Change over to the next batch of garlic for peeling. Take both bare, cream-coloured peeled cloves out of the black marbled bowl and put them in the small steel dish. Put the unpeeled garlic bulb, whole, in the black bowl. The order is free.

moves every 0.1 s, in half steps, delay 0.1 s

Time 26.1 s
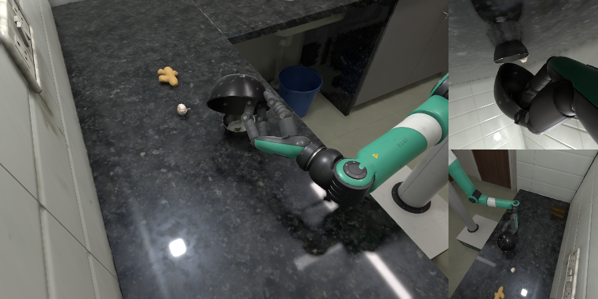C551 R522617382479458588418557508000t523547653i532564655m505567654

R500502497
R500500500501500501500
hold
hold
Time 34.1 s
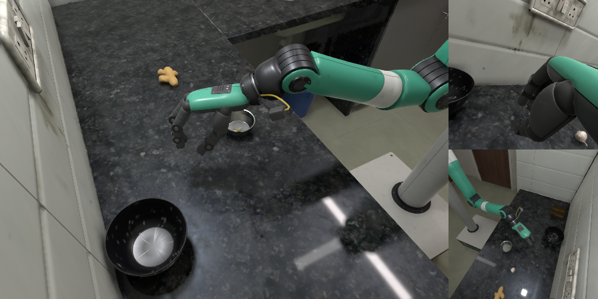C551 R481626360462590480409467524026t521535654i529581654m506581655

R495512605483528491500
R495514605485526492500
R494514603486524494500
R495516602488524492500
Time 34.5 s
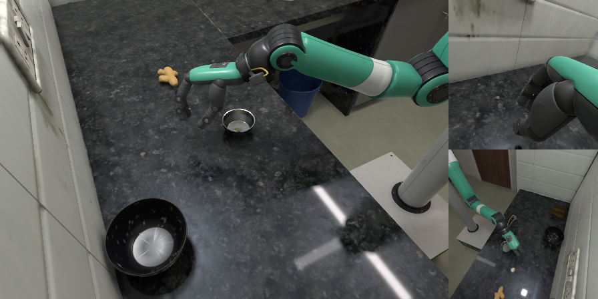C551 R480628383464590475414478546026t521535654i529581654m506581655

R496518603488524492500
R496516603488524492500
R498516599488522492500
R497514586489520494500
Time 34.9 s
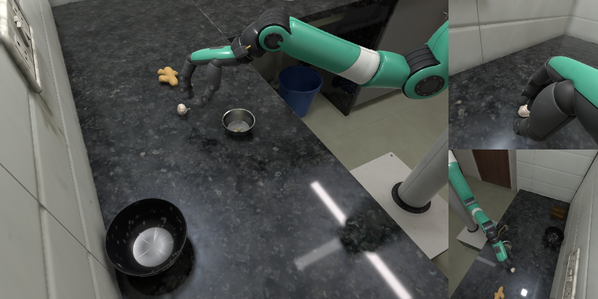C551 R479632406464589472423489563026t521535654i529581654m506581655

R497510571490518495500
R497508554493512495500
R498506540496508498500
R499502520
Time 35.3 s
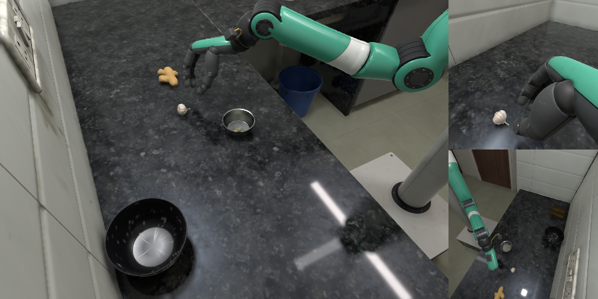C551 R478634420464588469430497571026t521535654i529581654m506581655

R501500504500502500500
R500500500
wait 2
Rt500495501i500507502m500496497
Rt500480502i498523503m501481483
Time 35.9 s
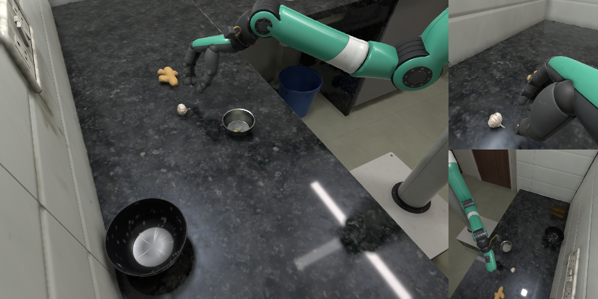C551 R478635422464588469431497572026t521535654i529581654m506581655

Rt500466501i494536501m502475462
Rt501462499i494536498m502479448
Rt501473497i494524495
Rt500483496i497513496
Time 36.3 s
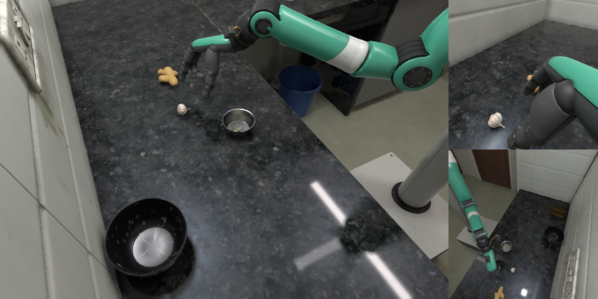C551 R478635422464588469431497572062t521503655i525616656m508555616

Rt500492498m501500494
Rm500501495
Ri500501500m500501496
hold
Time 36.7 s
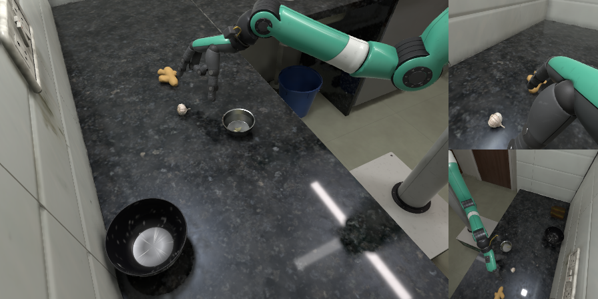C551 R478635422464588469431497572085t522486652i522629652m508554594

hold
R499502499t500504501i500488502
R497502497t500509501i500483502
R496504496t500512501i500484501
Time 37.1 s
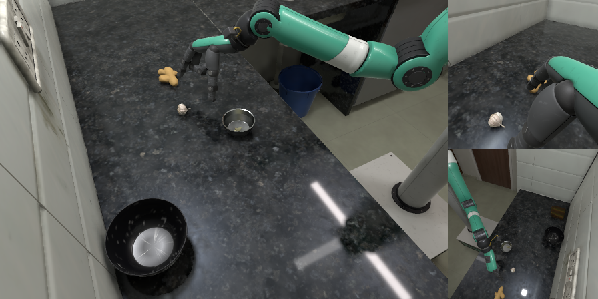C551 R478635422464588469431497572079t522489653i522622654m508554593

R493508493t500513500i500488500
R492510491t500512500i500488500
R491510490t500512500i500487500
R489512488t500513500i500488500
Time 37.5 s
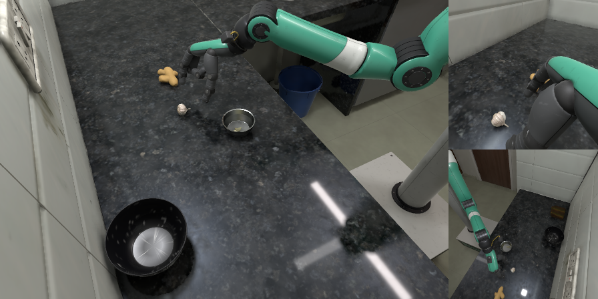C551 R476637420464588469431497572054t522505653i522604655m508554593

R488516487t499512500i500488500
R487514485t500511500i500495500
R487514485t500510500i500495500
R485516487t501500500
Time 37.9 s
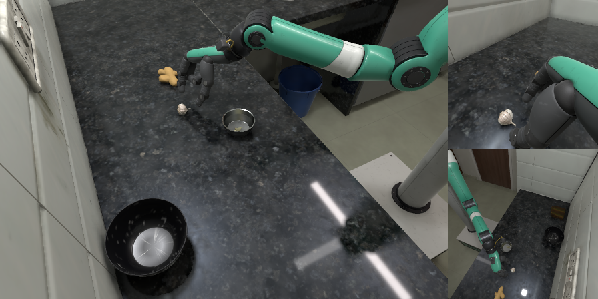C551 R473641416464588469431497572033t522520653i522593655m508554593

R485516487t500508499i501487498m500500497
R487514485t500502500i500499500m500501500
R489516485t500504500m500500501
R489514488
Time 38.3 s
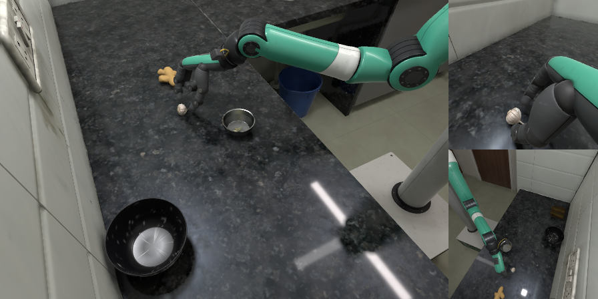C551 R470644414464588469431497572026t522525653i522587654m508554592

R489512491t500501500
R490508492
R492508491
R495504494
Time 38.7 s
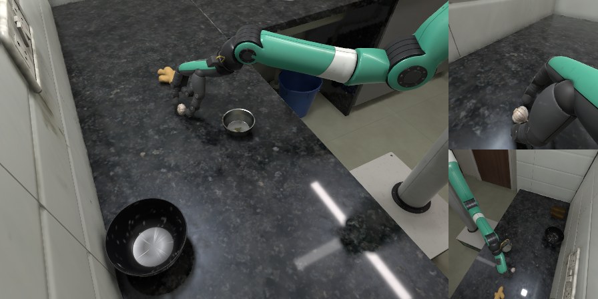C551 R468646411464588469431497572026t522525653i522590655m508554593

R497504497
hold
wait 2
Rt499505500i500495500
hold
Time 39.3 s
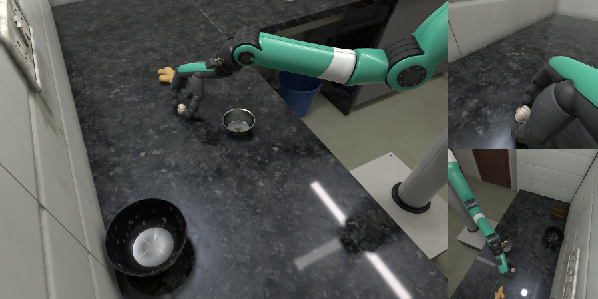C551 R467647411464588469431497572026t522525653i522590655m508554593

hold
Rt500504500i500495500
hold
Rt500504500i500495500
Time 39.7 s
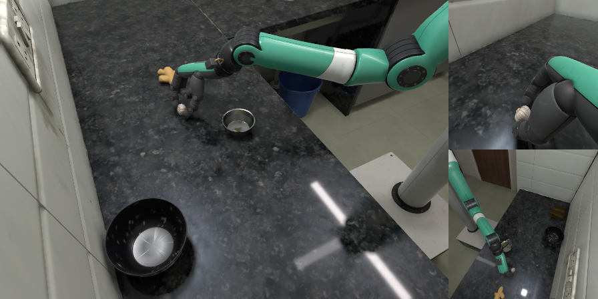C551 R467647411464588469431497572018t521531653i523584655m508554593

Rt500504500i501495500
Rt500504500i501495500
Rt500501500i500498500
Rt500501499i500498499m500500498
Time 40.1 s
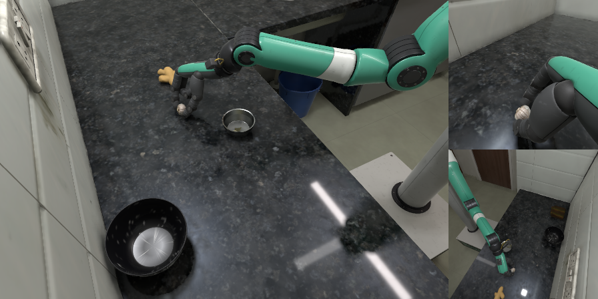C551 R467647411464588469431497572013t521534653i523581655m508554593

Rm500500497
Rt500504499i500496499m500500496
Ri500497500
Rm500500498
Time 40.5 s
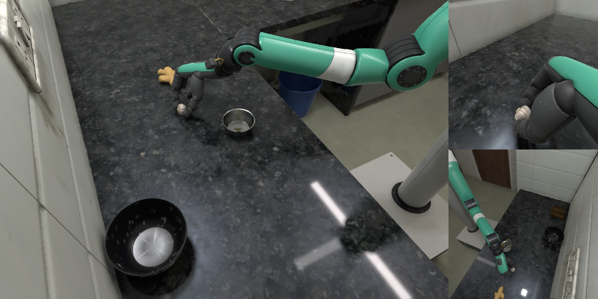C551 R467647411464588469431497572014t521533653i523580655m508554590

hold
hold
Rm500500499
hold
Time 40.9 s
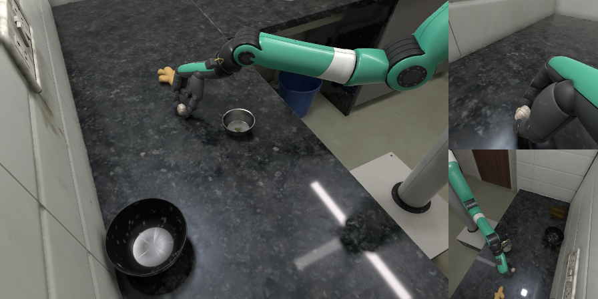C551 R467647411464588469431497572013t521534653i523580655m508554588

hold
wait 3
Rt501503500
hold
hold
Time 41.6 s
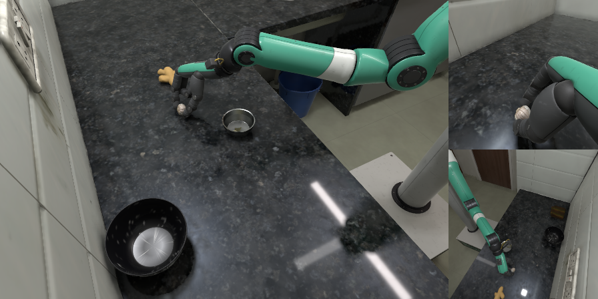C551 R467647411464588469431497572013t522534653i523580655m508554588

hold
Rt500503499
hold
hold
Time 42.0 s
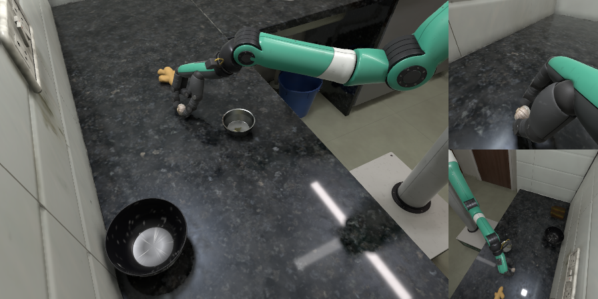C551 R467647411464588469431497572013t522534653i523580655m508554588

hold
hold
hold
hold
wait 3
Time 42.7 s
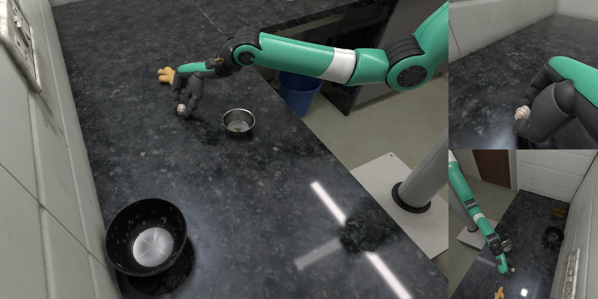C551 R467647411464588469431497572013t522534653i523580655m508554588

hold
hold
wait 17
R500482494
R499462487t499503500
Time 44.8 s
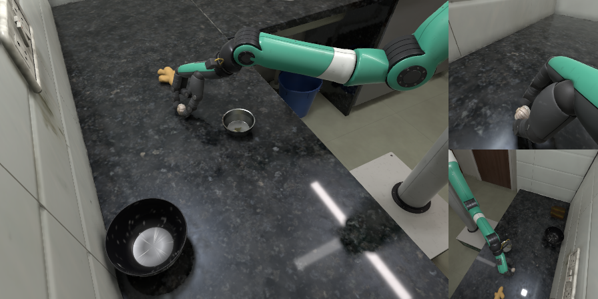C551 R468647411464588469431497572013t522534653i523580655m508554588

R497446470
R495438450t500503500
R495436435
R494442427t501504499i501496499
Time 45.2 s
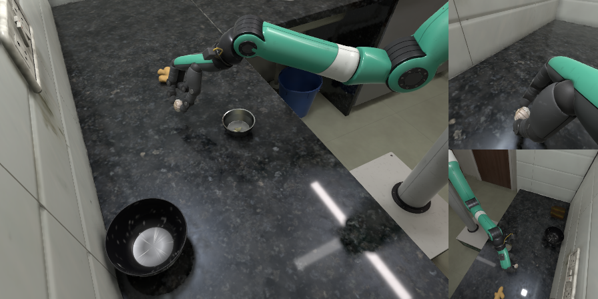C551 R467634402464588469431497572012t521534653i523579655m508554588

R493452420
R491464413
R492478408
R493490406
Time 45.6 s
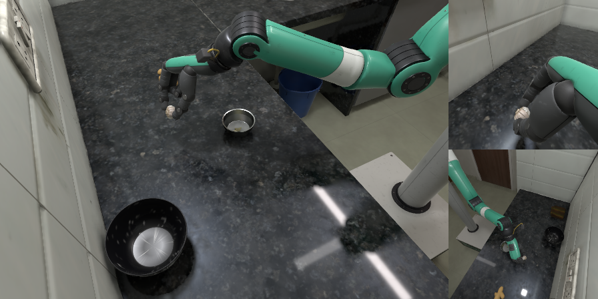C551 R466625384464588470431497573011t521535653i524578655m508554588

R493496406
R493498406500502500500
R493500406
R493500403
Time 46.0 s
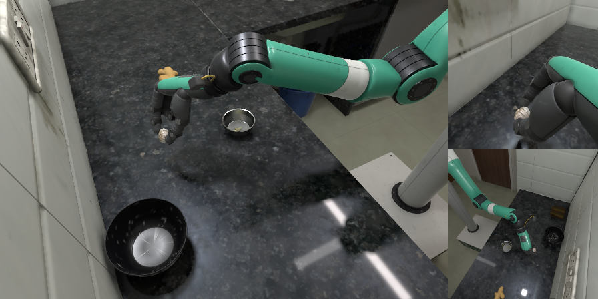C551 R464624363463588470432497573011t521535653i524578655m508554588

R493500406
R493498406
R493498406
R493500406
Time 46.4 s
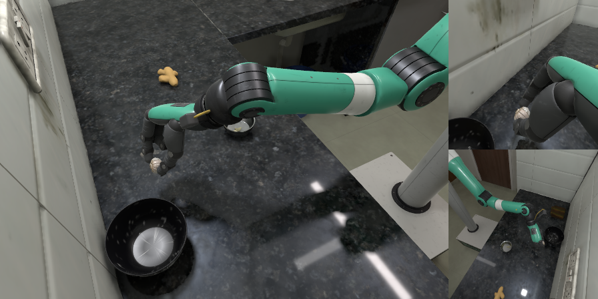C551 R463624342463588470432497573011t521535653i524578655m508554588

R493500406
R493498406
R494498411
R495498420
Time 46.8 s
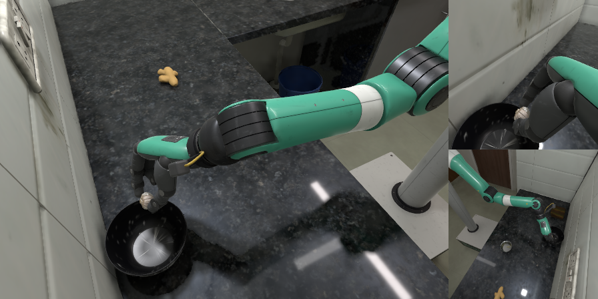C551 R461624321463588470432497573011t521535653i524578655m508554588

R496500439
R496500457
R498498477
hold
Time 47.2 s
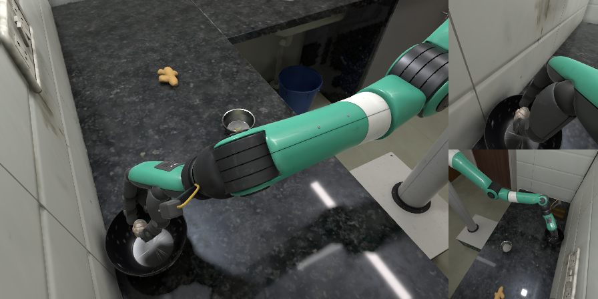C551 R460624308463588470432497573011t521535653i524578655m508554588

hold
hold
R500500500
hold
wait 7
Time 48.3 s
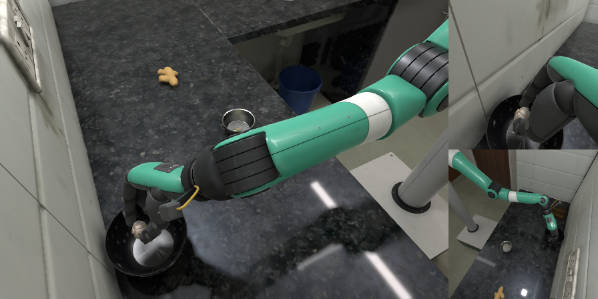C551 R460624308463588470432497573011t521535653i524578655m508554588

hold
hold
hold
hold
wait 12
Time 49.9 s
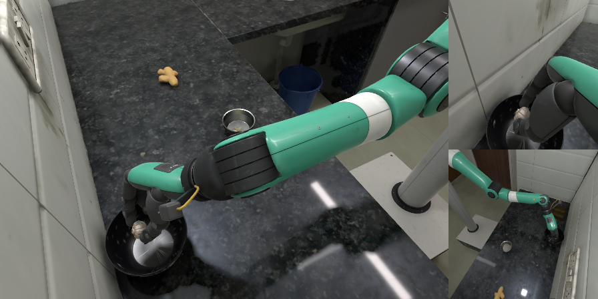C551 R460624308463588470432497573011t521535653i524578655m508554588

hold
hold
hold
hold
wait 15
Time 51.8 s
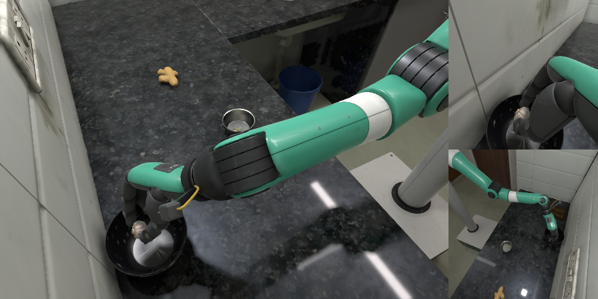C551 R460624308463588470432497573011t521535653i524578655m508554588

hold
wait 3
Rt501503500
hold
hold
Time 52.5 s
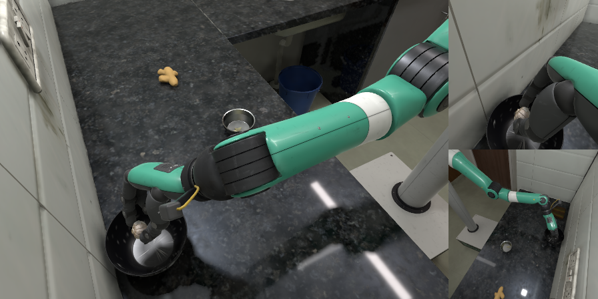C551 R460624308463588470432497573011t521535653i524578655m508554588

hold
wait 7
Rt500503499
hold
hold
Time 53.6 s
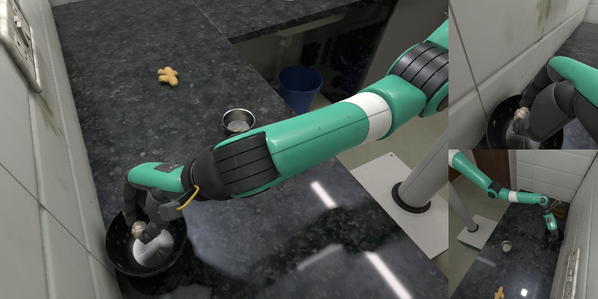C551 R460624308463588470432497573011t522535654i524578655m508554588

hold
hold
hold
hold
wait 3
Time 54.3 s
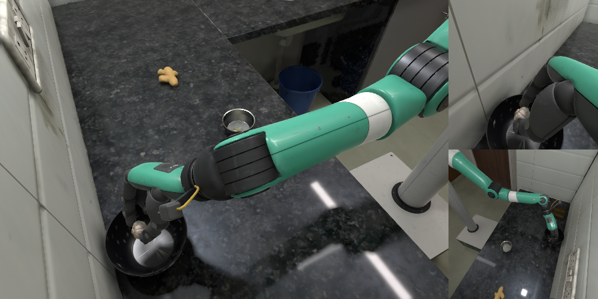C551 R460624308463588470432497573011t522535653i524578655m508554588

hold
hold
R499518499
R497538497
R496556498
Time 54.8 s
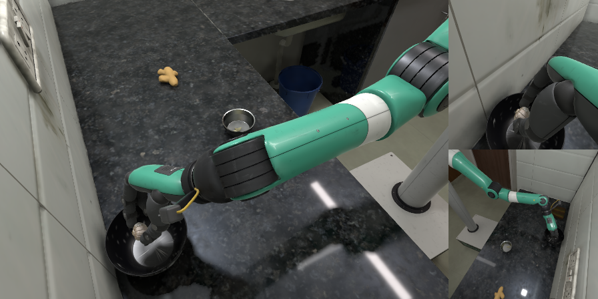C551 R460628308464588470432497573011t521535653i524578655m508554588

R496564498
R497562497
R497552497
R497538497
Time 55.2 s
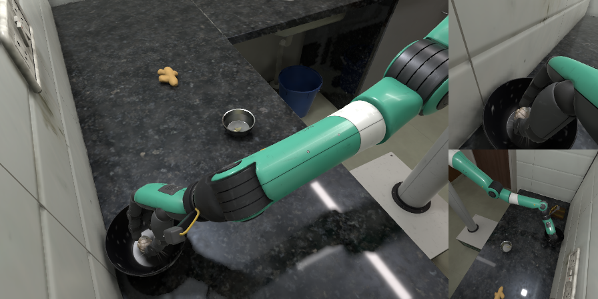C551 R459642307464588470432497573011t521535653i524578655m508554588

R499526499
R500512500
hold
R500502500
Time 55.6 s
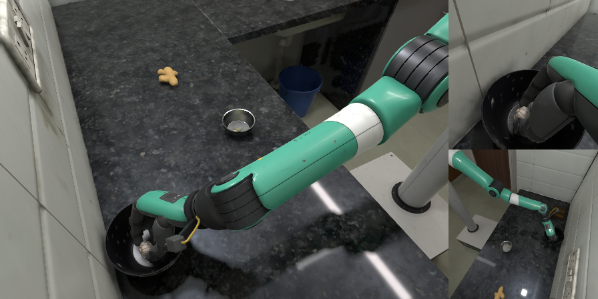C551 R459645307463588470432497573011t522535653i524578655m508554588

hold
hold
hold
hold
hold
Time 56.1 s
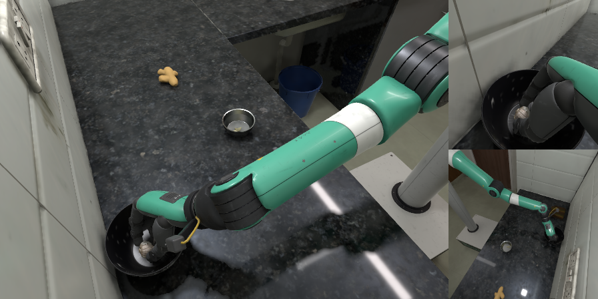C551 R459645307463588470432497573011t522535653i524578655m508554588

Rt500502500i500498500
Rt500501500i500499500
Rt500499500i500501500
Rt500498500i500501500
Rt500497500i500502500
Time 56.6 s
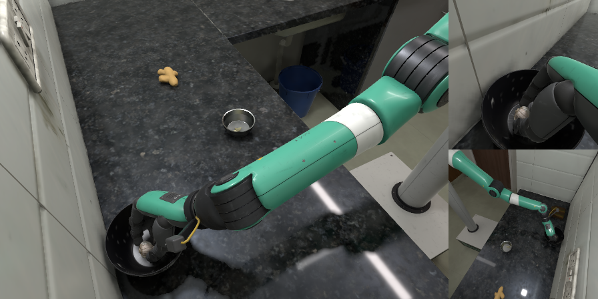C551 R459645307463588470432497573012t522534653i524579655m508554588

Rt500497500i500503500
Rt500493500i499509500m500500502
Rt500495500m500500503
Rt500497500i499505500
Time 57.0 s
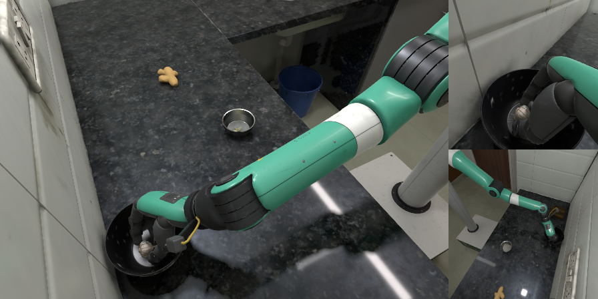C551 R459645307463588470432497573021t522529653i523586655m508554589

Rm500500503
hold
Rm500500502
R500492500
R501474501
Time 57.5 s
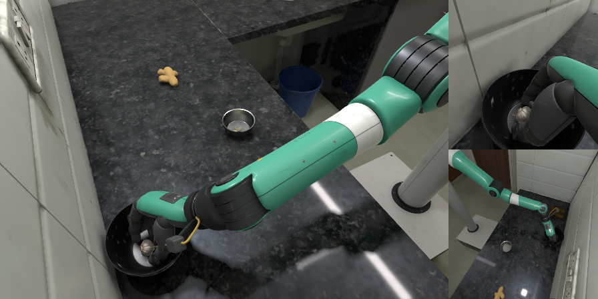C551 R459645307463588470432497573024t522527653i523589655m508554592

R504452504
R507428505
R514412509
R530408516
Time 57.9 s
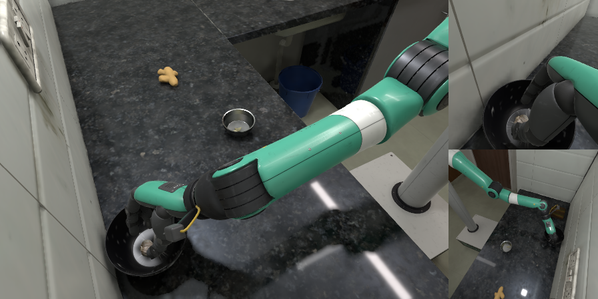C551 R460635308463588470432497573024t522527653i523589655m508554593

R550418522
R567432529
R572446532
R564458529
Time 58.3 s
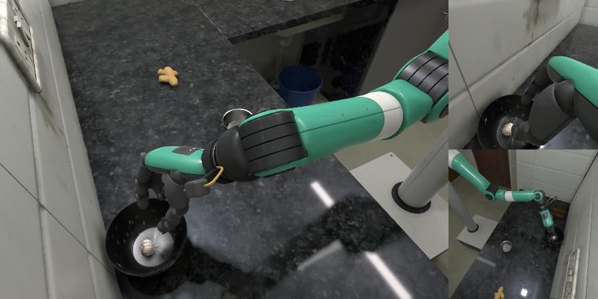C551 R470617313463588470432496573024t522527653i523589655m508554593

R553468522
R539478516
R522486510
R508494506
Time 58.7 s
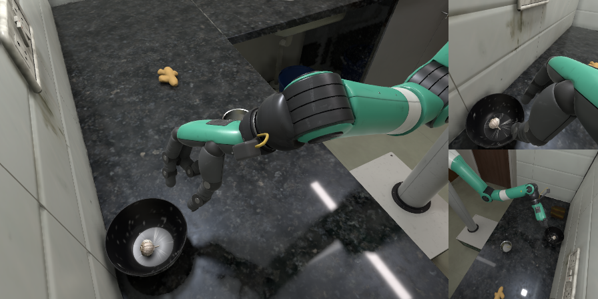C551 R482609318463588470432496573024t522527653i523589655m508554593

R501498501
hold
hold
hold
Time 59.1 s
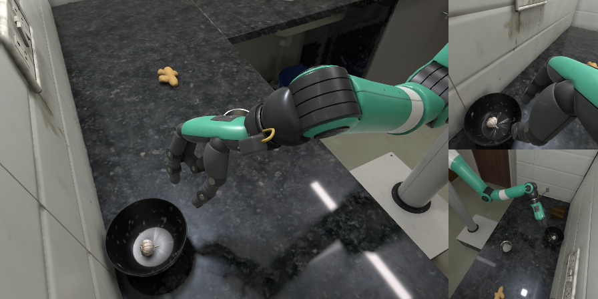C551 R483608318463588470432497573024t522527653i523589655m508554593

hold
hold
hold
hold
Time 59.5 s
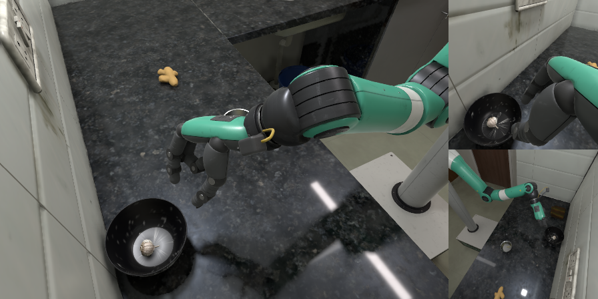C551 R483608318463588470432497573024t522527653i523589655m508554593

hold
hold
hold
hold
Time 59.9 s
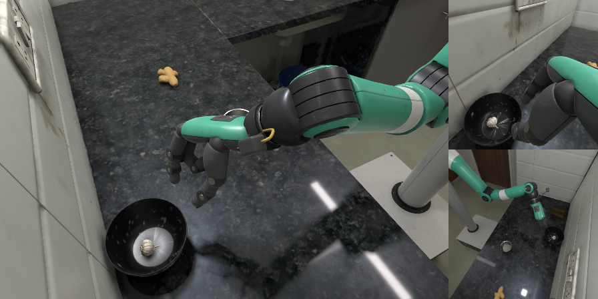C551 R483608318463588470432497573024t522527653i523589655m508554593

done
